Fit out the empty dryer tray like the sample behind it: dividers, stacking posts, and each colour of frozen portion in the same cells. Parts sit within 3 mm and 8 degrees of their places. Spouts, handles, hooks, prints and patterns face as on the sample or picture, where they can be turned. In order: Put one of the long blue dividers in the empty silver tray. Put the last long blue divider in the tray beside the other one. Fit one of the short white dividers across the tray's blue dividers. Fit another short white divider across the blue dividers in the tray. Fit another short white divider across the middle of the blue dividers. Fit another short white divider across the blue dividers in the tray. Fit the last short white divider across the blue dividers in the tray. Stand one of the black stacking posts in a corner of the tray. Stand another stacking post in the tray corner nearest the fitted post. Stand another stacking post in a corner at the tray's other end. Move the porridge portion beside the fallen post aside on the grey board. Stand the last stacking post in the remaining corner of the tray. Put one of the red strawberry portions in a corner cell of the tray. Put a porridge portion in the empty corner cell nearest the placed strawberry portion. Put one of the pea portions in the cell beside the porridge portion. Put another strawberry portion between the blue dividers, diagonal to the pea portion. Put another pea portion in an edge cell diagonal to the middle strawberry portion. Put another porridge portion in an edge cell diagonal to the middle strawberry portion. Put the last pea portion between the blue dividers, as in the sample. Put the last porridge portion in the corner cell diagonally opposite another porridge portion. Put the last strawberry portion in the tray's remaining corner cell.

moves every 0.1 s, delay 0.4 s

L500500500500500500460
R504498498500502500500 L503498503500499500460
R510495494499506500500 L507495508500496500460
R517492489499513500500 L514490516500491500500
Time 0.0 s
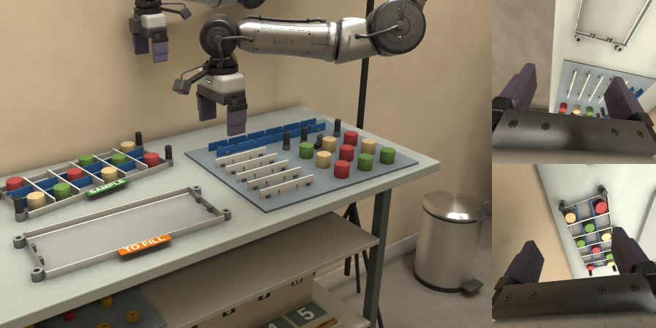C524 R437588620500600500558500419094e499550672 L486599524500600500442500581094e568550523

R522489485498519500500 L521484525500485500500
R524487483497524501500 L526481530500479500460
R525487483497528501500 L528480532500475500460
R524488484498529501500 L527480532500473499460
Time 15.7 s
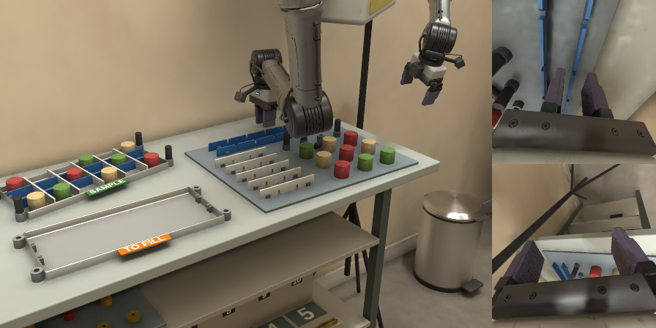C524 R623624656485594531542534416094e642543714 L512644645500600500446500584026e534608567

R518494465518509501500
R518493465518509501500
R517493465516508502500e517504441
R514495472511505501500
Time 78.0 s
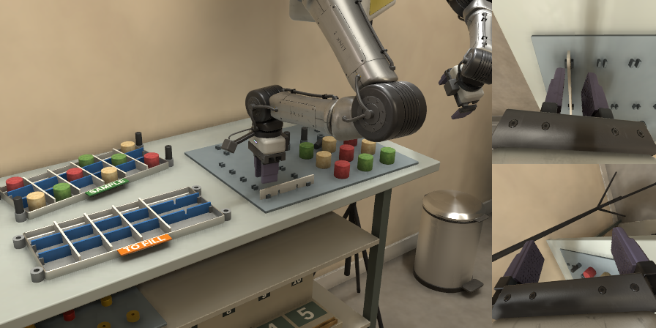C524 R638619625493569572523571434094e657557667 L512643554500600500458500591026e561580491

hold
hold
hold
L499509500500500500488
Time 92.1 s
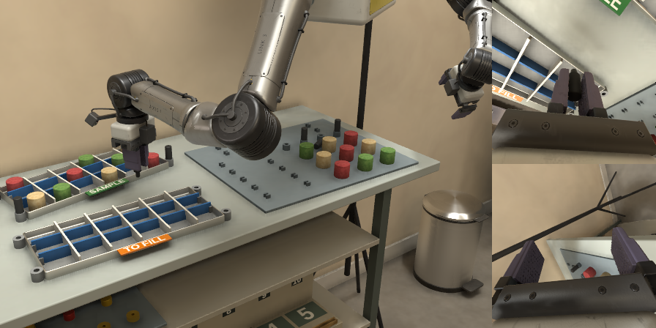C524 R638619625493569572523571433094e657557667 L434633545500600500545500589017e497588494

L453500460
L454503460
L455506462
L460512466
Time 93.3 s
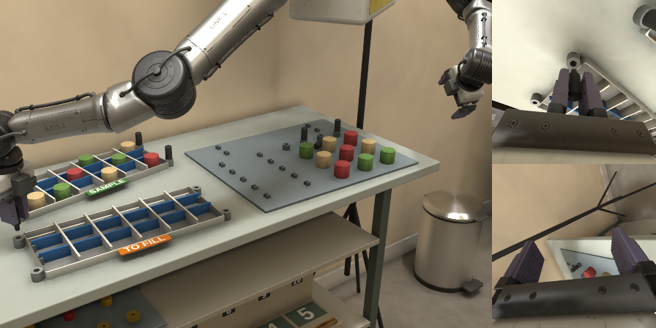C524 R638619625493569572523571433094e657557667 L382642501500600501545499589017e461573507

L499502501
L499504501
L499505501
L500506500
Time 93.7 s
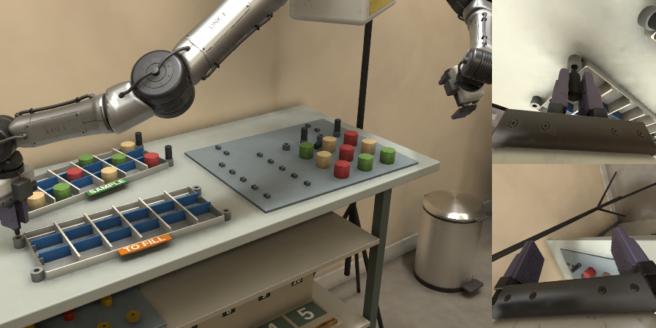C524 R638619625493569572523571433094e657557667 L382643501500600500545500589017e460573508

L500506500
L500506500
L500506500
L500505500
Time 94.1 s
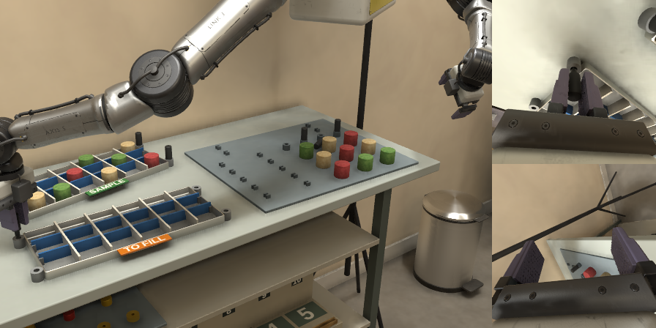C524 R638619625493569572523571433094e657557667 L382644502500600500545500589017e459573509

L500505500
L500505500
L500504500
hold
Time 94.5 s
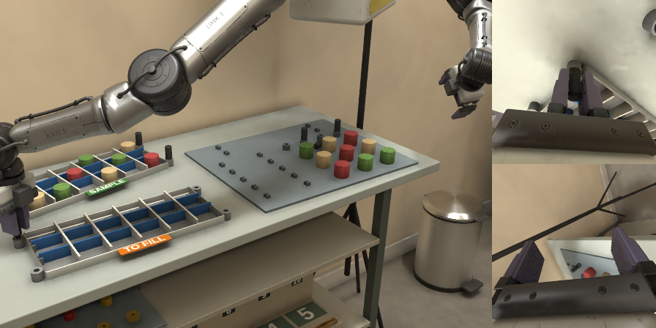C524 R638619625493569572523571433094e657557667 L382647502500600500545500589017e458573511

L500501500
hold
L500501500500500500519
hold
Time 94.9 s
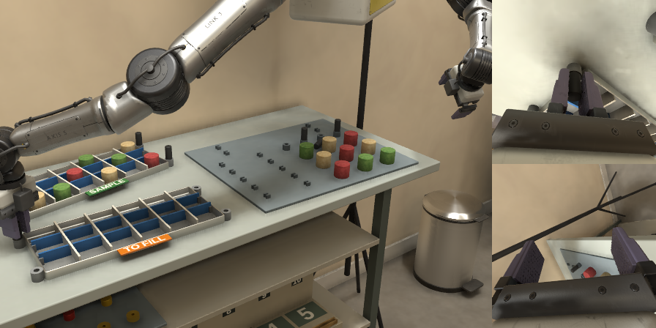C524 R638619625493569572523571433094e657557667 L382649502500600500545500589017e457573513

hold
hold
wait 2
L500499500
L500492500
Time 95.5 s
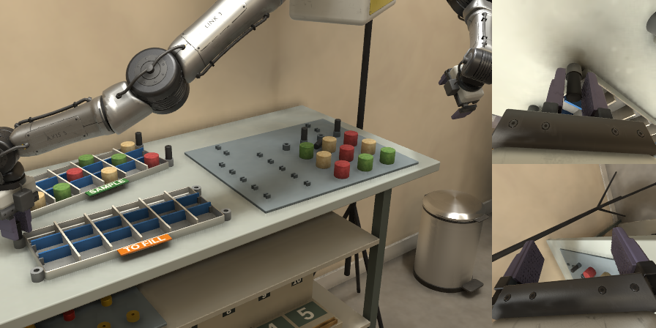C524 R638619625493569572523571433094e657557667 L382649502500600500545500589034e457573513

L501482500
L506472504
L514466511
L528475523
L541488534
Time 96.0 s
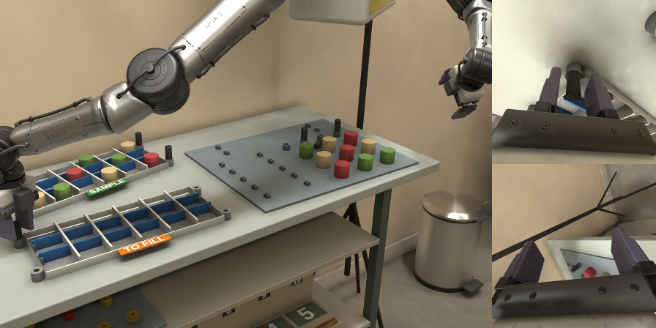C524 R638619626493569572523571433094e657557667 L382648502500600500545500589036e458573512

L548498541
L550500542
L550500542e534516493
L550501542
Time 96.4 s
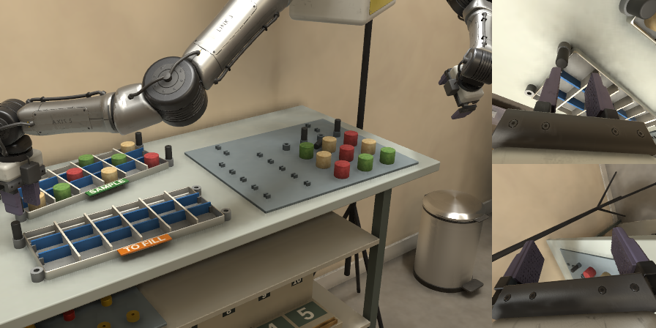C524 R638619625493569572523571433094e657557666 L390635509499600500545501589036e473577497

L550501543
L550501542
L550501542
L550501543
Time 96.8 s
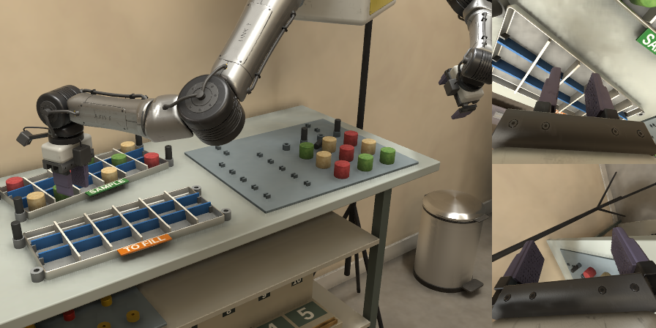C524 R638619625494569572523571433094e657557667 L409634524499600500545501589036e485581493

L550501542
L549501542
L549500542
L549500542
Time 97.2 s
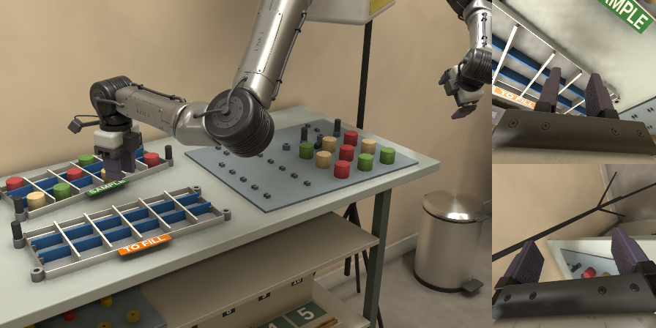C524 R638619625493569572523571433094e657557667 L431634542499600500545500589036e497587493

L549500541
L549500541
L549500542
L549500542
